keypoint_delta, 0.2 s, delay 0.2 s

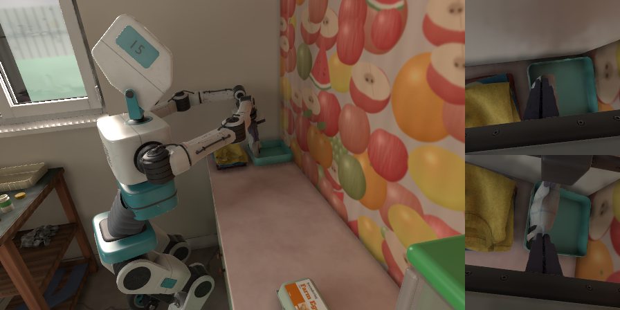R 84 548 1351, 16 88 44, 95 -26 16, 2. L 62 548 1477, 19 94 29, 96 -25 16, 2. Base. Camera 701, -3 43 90, 100 8 0

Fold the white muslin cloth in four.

R494501498488501499497500501 L494500499489504498498501500 B500500500
